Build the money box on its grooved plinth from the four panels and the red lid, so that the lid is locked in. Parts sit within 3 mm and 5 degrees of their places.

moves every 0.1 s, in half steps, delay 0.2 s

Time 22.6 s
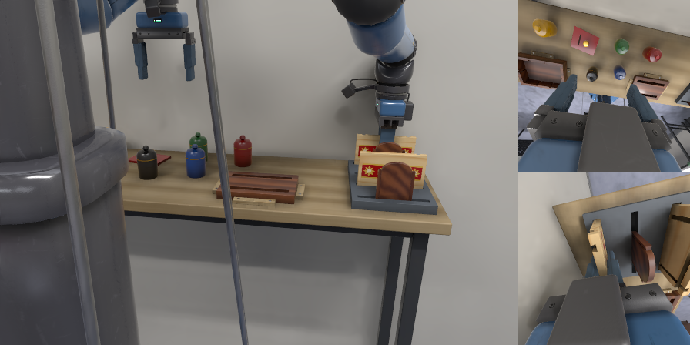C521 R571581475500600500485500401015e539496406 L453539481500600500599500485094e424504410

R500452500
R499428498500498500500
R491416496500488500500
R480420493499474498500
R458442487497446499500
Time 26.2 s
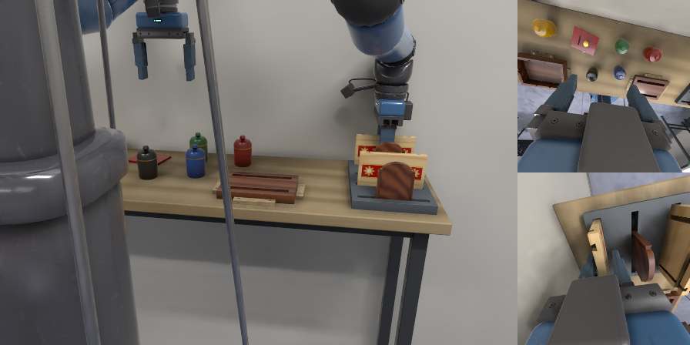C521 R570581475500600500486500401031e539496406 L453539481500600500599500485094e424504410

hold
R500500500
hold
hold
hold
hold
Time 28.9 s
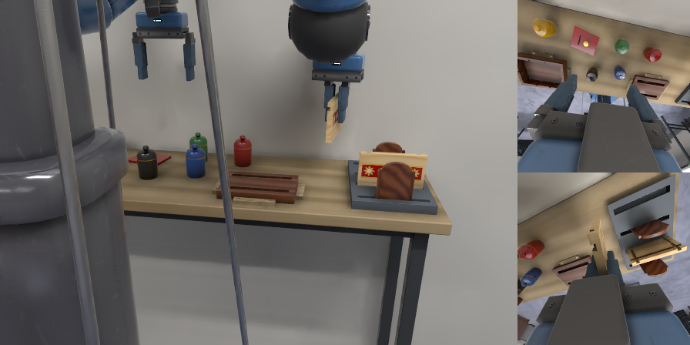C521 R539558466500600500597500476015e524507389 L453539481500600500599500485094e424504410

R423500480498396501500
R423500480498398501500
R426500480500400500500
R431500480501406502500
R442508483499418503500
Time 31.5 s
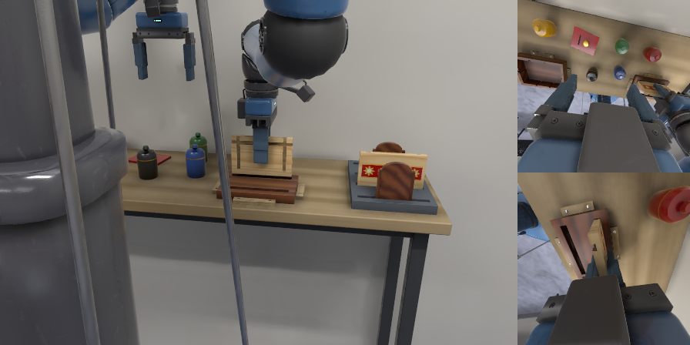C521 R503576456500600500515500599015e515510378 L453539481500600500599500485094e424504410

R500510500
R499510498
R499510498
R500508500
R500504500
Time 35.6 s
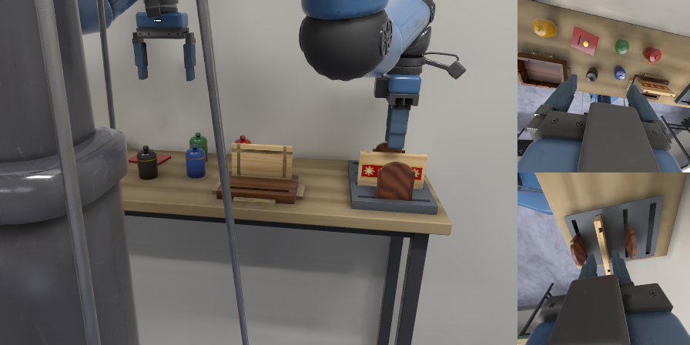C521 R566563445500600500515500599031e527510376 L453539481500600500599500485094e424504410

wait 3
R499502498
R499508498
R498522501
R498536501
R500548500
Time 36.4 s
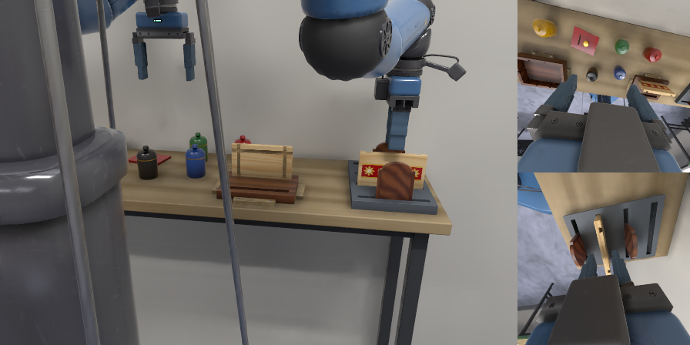C521 R566565445500600500515500599031e527510376 L453539481500600500599500485094e424504410

R500554500
R500550500
R500542500
R500526500
R500510500
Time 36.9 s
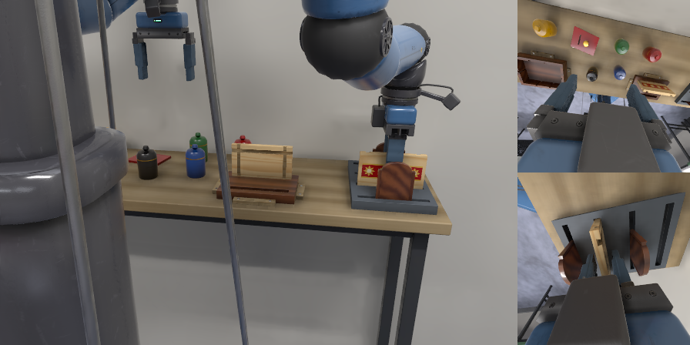C521 R566578445500600500515500599031e527510376 L453539481500600500599500485094e424504410

R500502500
hold
hold
R500500500500500500469
hold
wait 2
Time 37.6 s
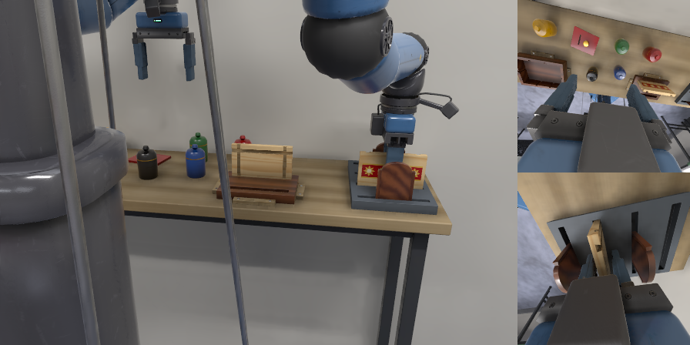C521 R566581445500600500515500599031e527509377 L453539481500600500599500485094e424504410

hold
hold
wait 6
R500492500
R500480500
R499454498
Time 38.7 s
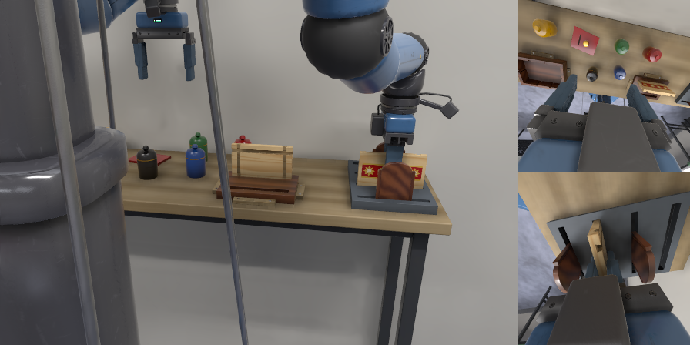C521 R566581445500600500515500599015e527509377 L453539481500600500599500485094e424504410

R496430498
R487418498
R470420496
R437442495
R409468495
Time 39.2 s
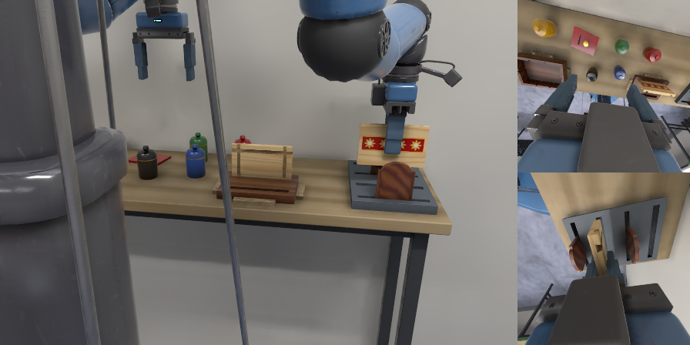C521 R564564445500600500515500599015e526510375 L453539481500600500599500485094e424504410

R389486493
R379496491
R378500492
R378500492
R381502490
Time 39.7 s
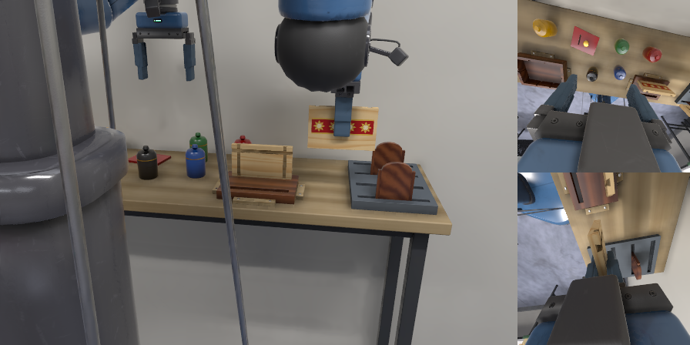C521 R537558443501600500515500599015e519511367 L453539481500600500599500485094e424504410

R389504493
R404510493
R421520495
R442542496
R462558499
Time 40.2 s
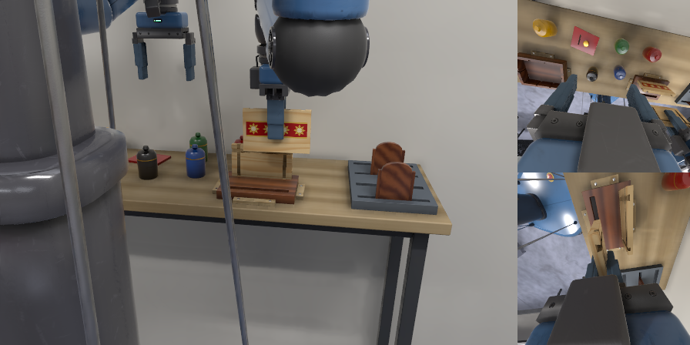C521 R508559441501600500515500599015e517511362 L453539481500600500599500485094e424504410

R481560499
R493554500
R498538501
R500520500
R500506500
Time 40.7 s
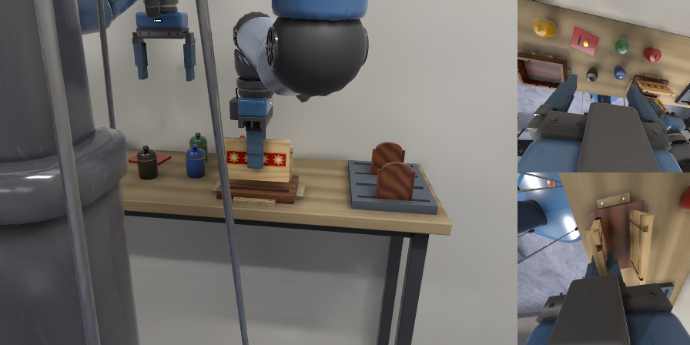C521 R501574440500600500515500599015e517511362 L453539481500600500599500485094e424504410

hold
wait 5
R500500500
R500502500
R500506500
R500508500
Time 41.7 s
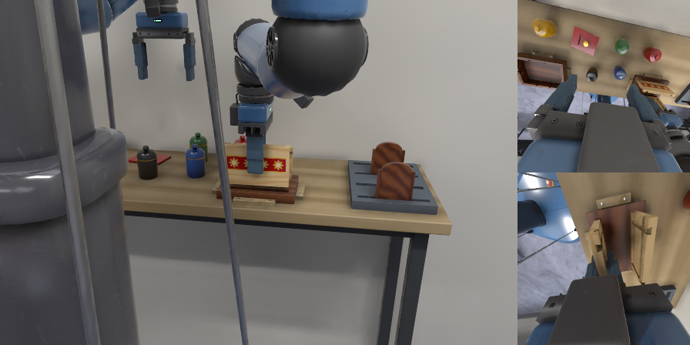C521 R501575440500600500515500599015e517511362 L453539481500600500599500485094e424504410

R500508500
R500510500
R500510500
R500508500
R502508499
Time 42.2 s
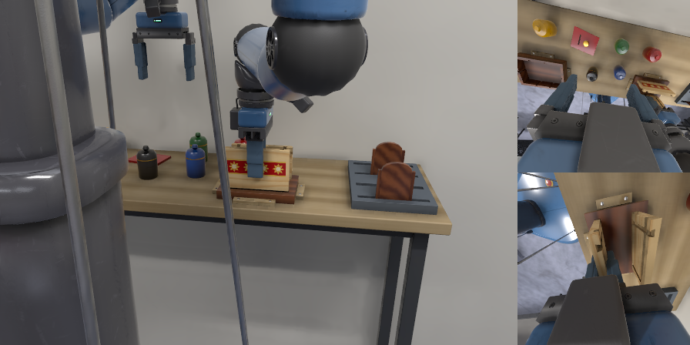C521 R501578440500600500515500599015e517511362 L453539481500600500599500485094e424504410

R502510499
R500508500
R500506500
hold
hold
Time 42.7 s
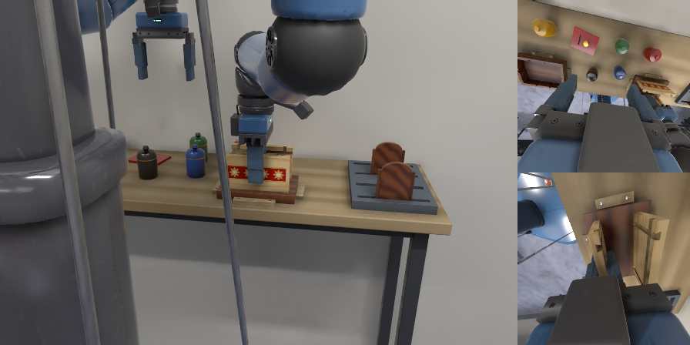C521 R501580440500600500515500599015e517511363 L453539481500600500599500485094e424504410

hold
hold
R500500500500500500516
hold
hold
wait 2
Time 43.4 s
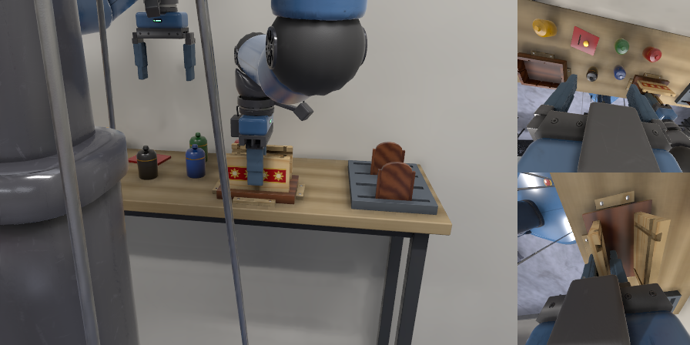C521 R501581440500600500515500599030e517511363 L453539481500600500599500485094e424504410

hold
hold
hold
hold
hold
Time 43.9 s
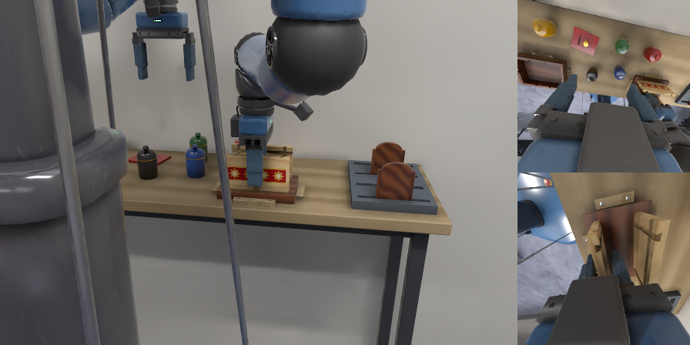C521 R501581440500600500515500599031e517511363 L453539481500600500599500485094e424504410

R499496498
R499488498
R500470500
R500446500
R506434499
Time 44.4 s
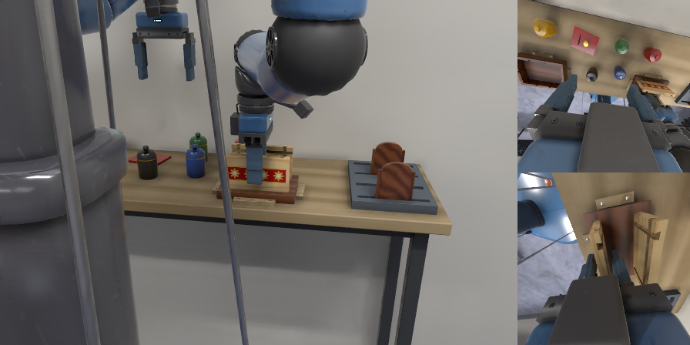C521 R501579440500600500515500599031e517511363 L453539481500600500599500485094e424504410

R515434498
R538450494
R566472487
R592490484
R607498482
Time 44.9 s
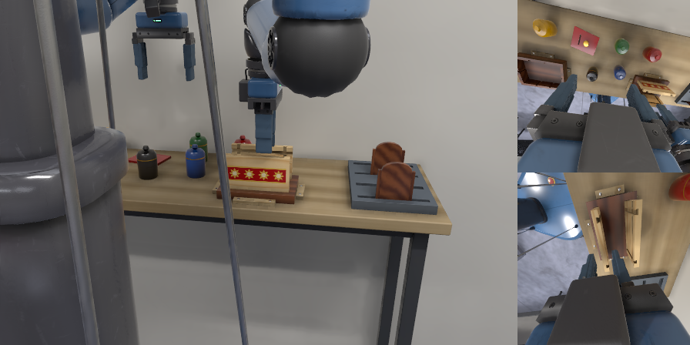C521 R505564440500600500515500599031e518511361 L452539481500600500599500485094e424504410

R615500479
R617502478
R615502479
R612500481
R603500482
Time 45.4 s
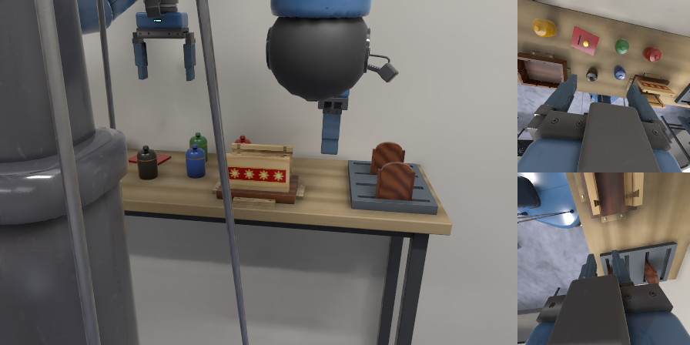C521 R537563434499600500515500599031e517511357 L453539481500600500599500485094e424504410

R590500485
R570500489
R549500493
R532500495
R517500497
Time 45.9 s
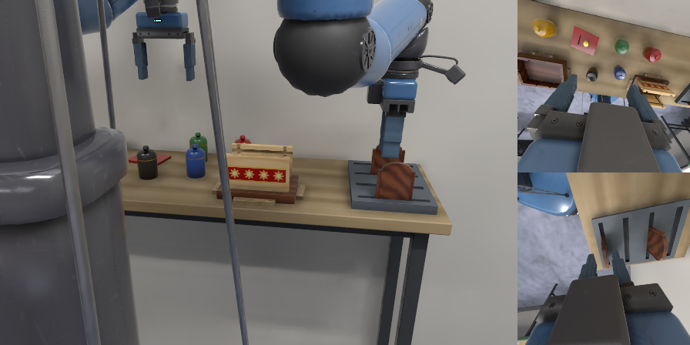C521 R561563431499600500515500599031e519511362 L453539481500600500599500485094e424504410

hold
hold
R500500500
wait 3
R500502500
R500508500
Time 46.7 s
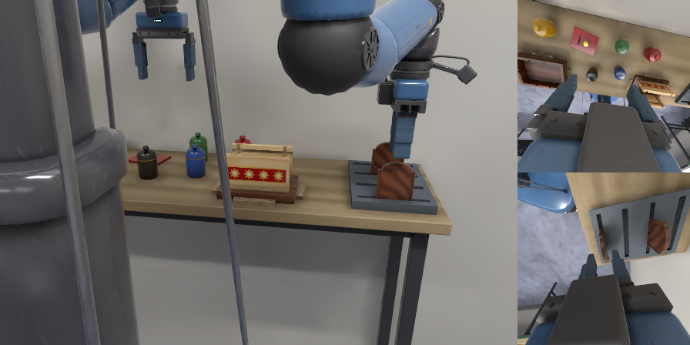C521 R564563430500600500515500599031e520511364 L453539481500600500599500485094e424504410

R500518500
R500528500
R500534500
R500532500
R500522500
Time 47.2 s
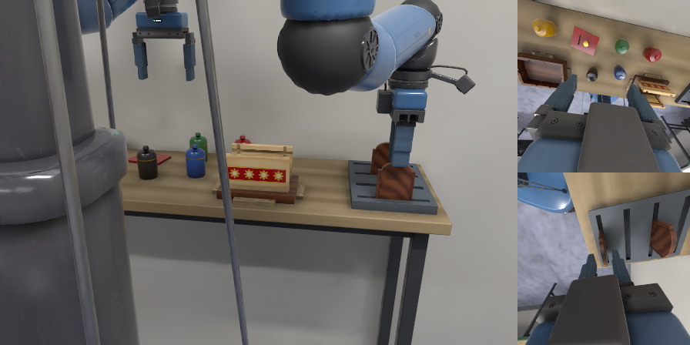C521 R564568430500600500515500599031e520511364 L453539481500600500599500485094e424504410

R499510498
hold
R500500500
R500500500500500500469
hold
hold
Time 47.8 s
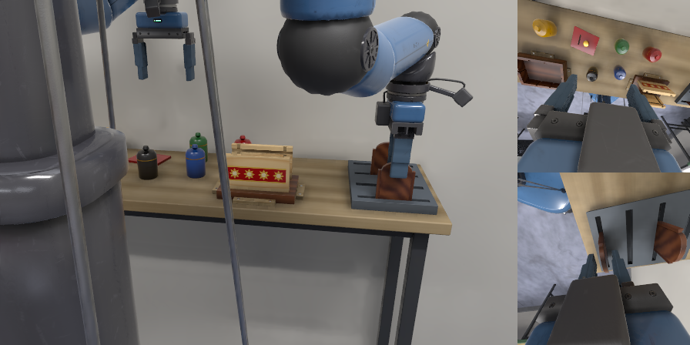C521 R564572430500600500515500599031e520511364 L453539481500600500599500485094e424504410

hold
hold
hold
hold
hold
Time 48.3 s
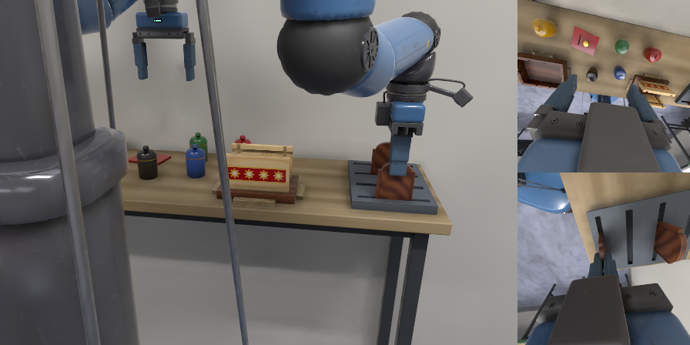C521 R564572430500600500515500599007e520511364 L453539481500600500599500485094e424504410

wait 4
R500492500 L498508501500500500460
R500480500 L493522504500502500460
R500456500 L484552512500506500460
R497432499 L476580519500510500500
R489418504500510500500 L467592524500514500500
R473418509500526500500 L462590527502514499460
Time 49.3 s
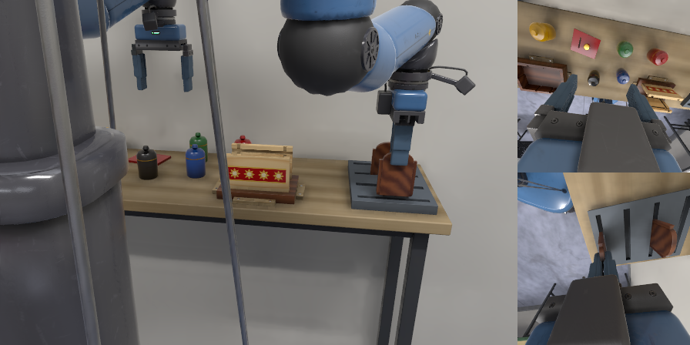C521 R564567430500600500515500599007e520511364 L451545482500600500598500483093e424504410

R444440519498550501500 L463574528502514499473
R419466528499572503500 L467556526502514499500
R408486533501584502500 L472540523503512501500
R404496530500586500500 L478532518501510502500
R402500531501586502500 L484530512500508500500
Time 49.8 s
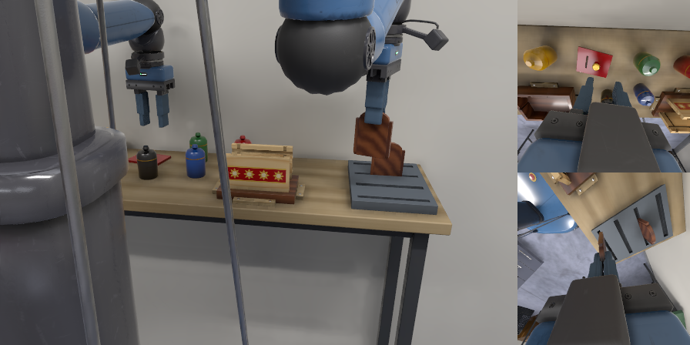C521 R550549435500600500555500583007e520511364 L441568490500600499595499469037e421503412

R403502533501588502500 L489534509
R407502531501586502500 L491532505500502500500
R415502529501578502500 L495520503
R429500525501564502500 L498508501
R447500517499548503500 L500502500
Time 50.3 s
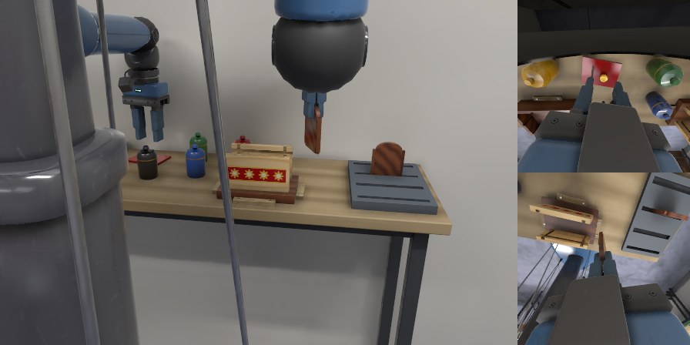C521 R527549442501600500597499525007e518511365 L437576492500600499593500464037e420502416

R465502511499532503500
R482500506501516502500
R494500501500506500500
R498500501
hold
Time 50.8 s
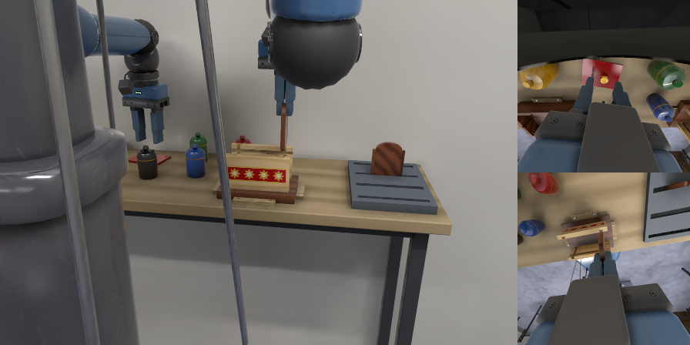C521 R514549447500600500599500485007e517511369 L437577493500600499593500464037e420502417

hold
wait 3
R501502497
R500506500
R500510500
R500510500 L500500500
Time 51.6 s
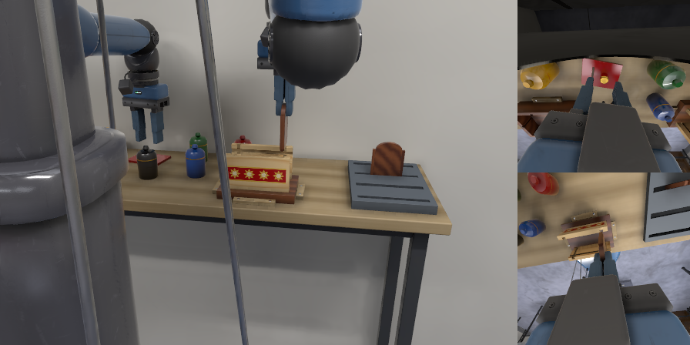C521 R514550447500600500599500485007e517511369 L437577493500600499593500464037e420502417

R499510498
R500510500503498501500
R500510500
R501510497500500500500
R500510500
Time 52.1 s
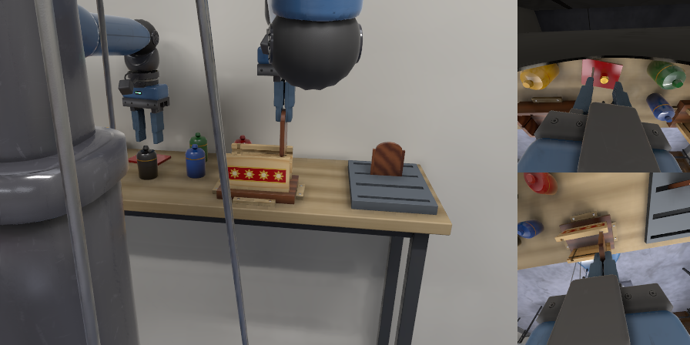C521 R514553447500600500599500485007e517511368 L437577493500600499593500464037e420502417

R500510500
R500510500
R500510500
R500506500
R500504500
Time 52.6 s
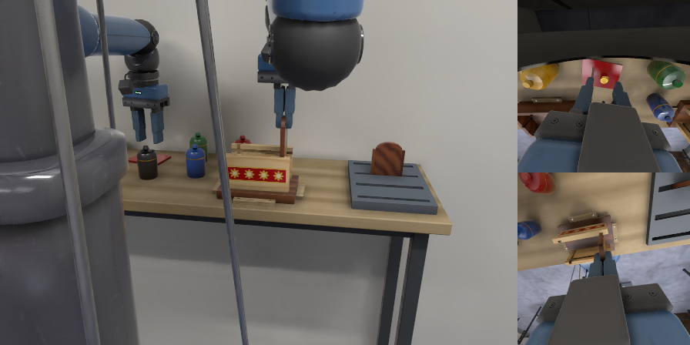C521 R514556447500600500599500485007e517511368 L437577493500600499593500464037e420502417

hold
hold
hold
R500504500
R500510500
R499524498
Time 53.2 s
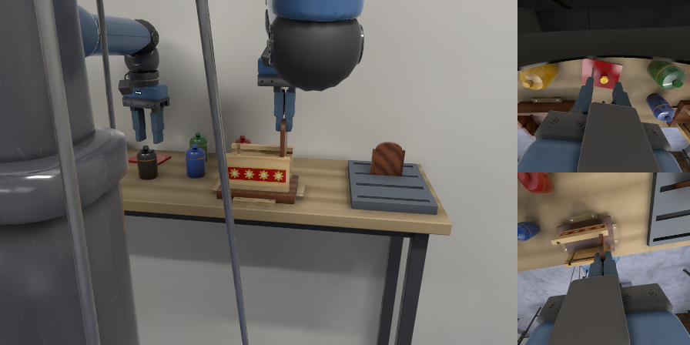C521 R514557447500600500599500485007e517511368 L437577493500600499593500464037e420502417

R499538498
R500544500
R500542500
R500530500
R500516500
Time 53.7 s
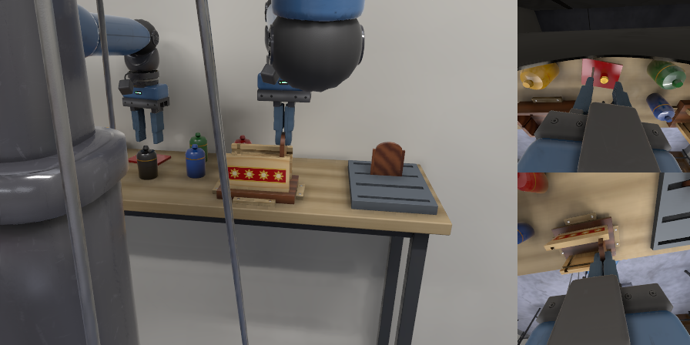C521 R514564447500600500599500485007e517511367 L437577493500600499593500464037e420502417

hold
hold
R500500500500500500518 L502502499
L502508499
L501520497
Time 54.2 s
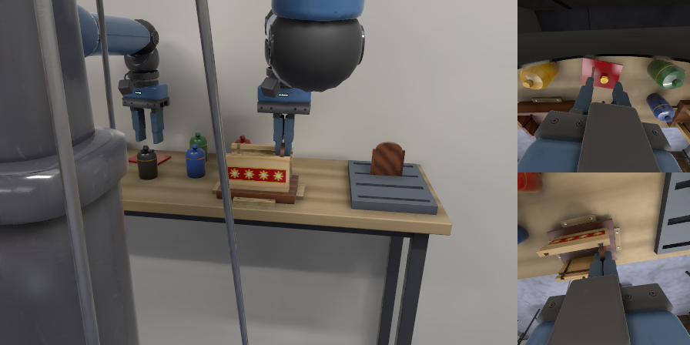C521 R514569447500600500599500485007e517511367 L437577493500600500593500464037e420502417

L501530497
L501534497
R499498498 L501532497
R499492498 L500522500
R502486499 L500510500502500499462
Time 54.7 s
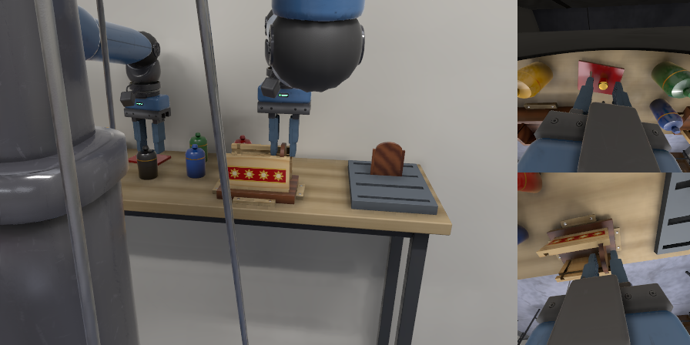C521 R514569447500600500599500485025e517511367 L438584492500600499593500464037e421501418

R503474501500502500500 L500502500
R507464500500506500506
R525470507500520500500
R548484511500540500500 L500500500
R576494519500562500500
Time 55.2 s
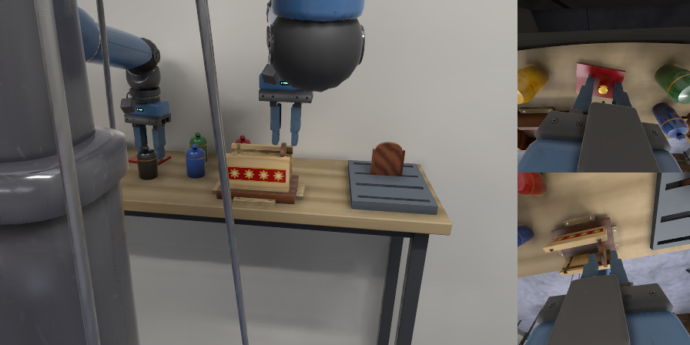C521 R515563447500600500598500481025e517511367 L438587492500600500593500464033e421500419

R599498523500580500500
R610500526500592500500
R613500527500594500500
R612500525499592498500
R606500524499588498500
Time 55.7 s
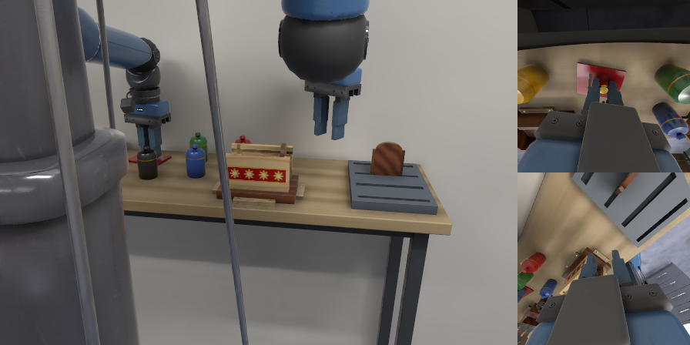C521 R539562453499600501564501423031e520510374 L438587492501600500593500464017e421500419

R594500522499576498500
R578500519500564500500
R556502514502548499500
R537504508501532497500
R521504504499518498500
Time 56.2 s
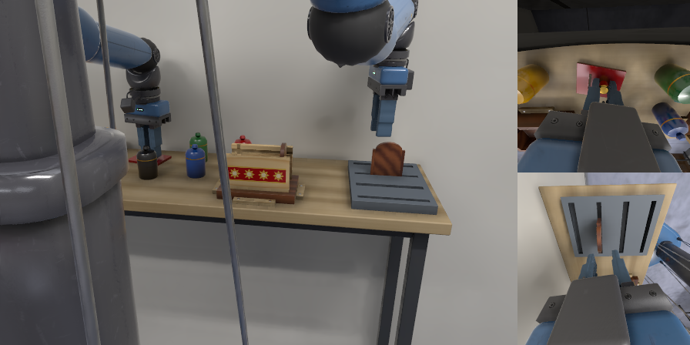C521 R565562459499600500497500400031e530507386 L438587492500600500593500464017e421501419

R508504502
R501502502500502500500
hold
hold
L500494500
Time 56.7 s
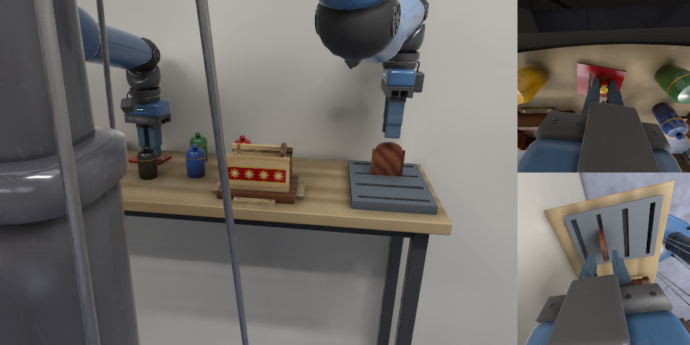C521 R568563460500600500484500401031e532506389 L438587492500600500593500464017e421500419

L500482500
L500458500
L501436497
L509420488
L523416475498498501500
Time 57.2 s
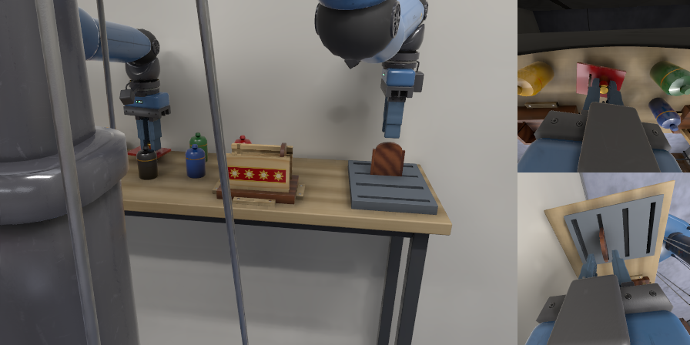C521 R568563460500600500485500401031e532506389 L438580492500600500593500464017e420501417

L543434454498492501500
L564458435500490500500
L577480421500488500500
L580494414498486501500
L580500414498486501500
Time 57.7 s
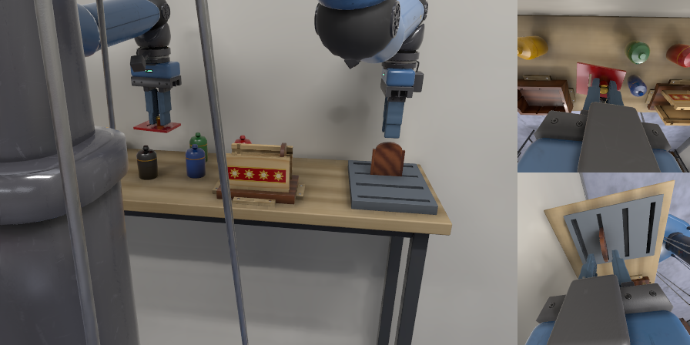C521 R568563460500600500485500401031e532506389 L449563481500600501595500469017e421506407

L578502420499488498500
L569502428499488498500
L560502435499490498500
L548506451499492498500
L536512466499494498500
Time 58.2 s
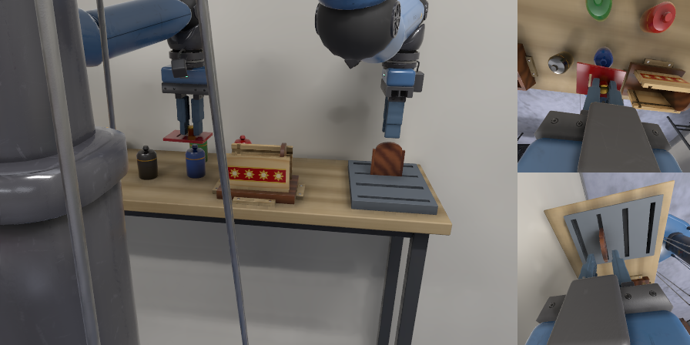C521 R568563460500600500485500401031e532506389 L469563460499600500598501481017e423509395

L520522479
L510526490500498500500
L502520496
L500510500
L499504498
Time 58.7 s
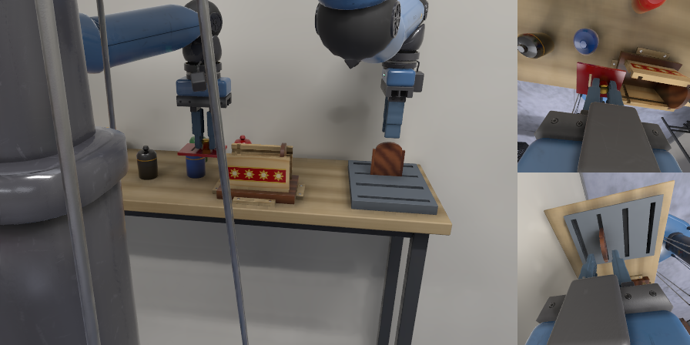C521 R568563460500600500485500401031e532506389 L476568453500600500599500485017e424509392

hold
hold
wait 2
L502500499
L503500498
L505498497
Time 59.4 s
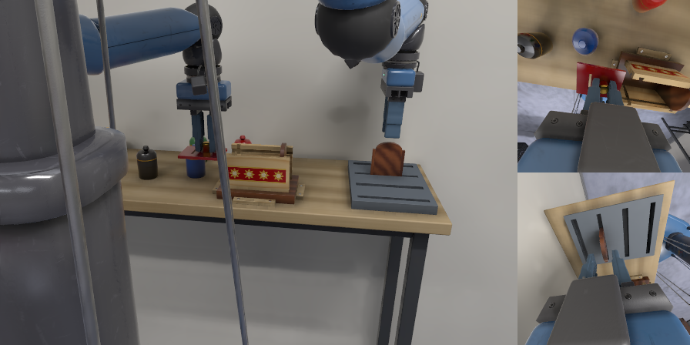C521 R568563460500600500485500401031e532506389 L476569452500600500599500485017e424509392

L509498495
L510498494
L510498497
L511498498
L511500498
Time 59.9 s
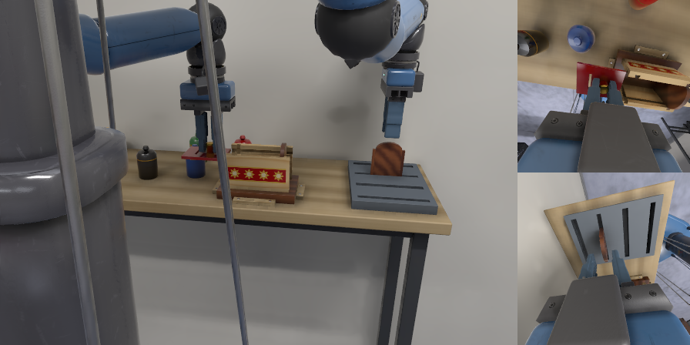C521 R568563460500600500485500401031e532506389 L478569451500600500599500485017e425509392

L511500498
L510500497
L510498497
L511498498
L511500498
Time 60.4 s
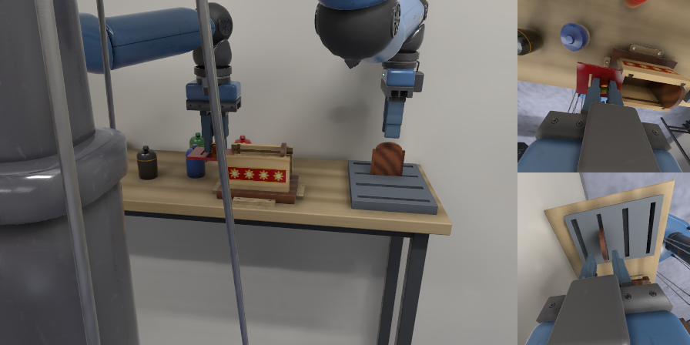C521 R568563460500600500485500401031e532506389 L481569451500600500599500485017e426509393

L511500498
L509500499
L506498499
L503498498
hold
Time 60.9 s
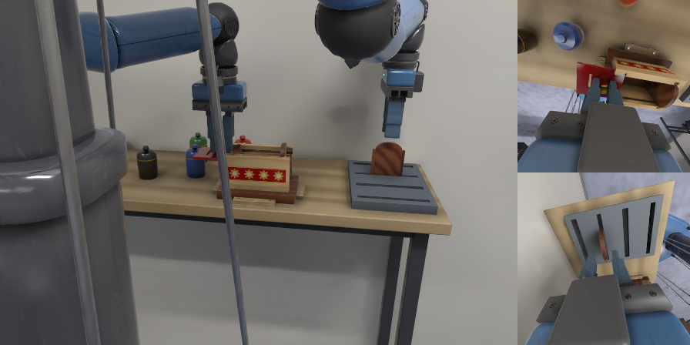C521 R568563460500600500485500401031e532506389 L484569451500600500599500485017e428508394

hold
L506500499
L512500497
L528500496
L543498494
L555500491
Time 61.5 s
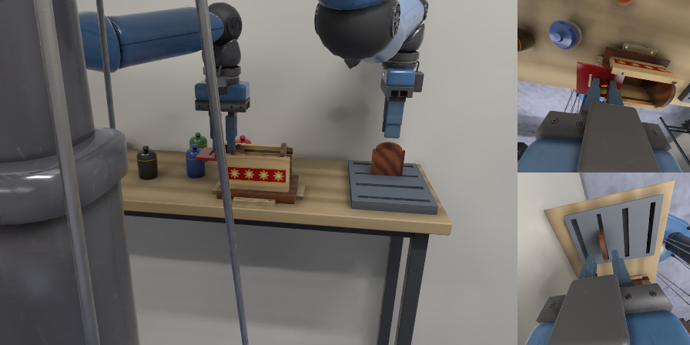C521 R568563460500600500485500401031e532506389 L485569450500600500599500485017e429508394

L558500489
L557500490
L549500493
L532498495
L517498497
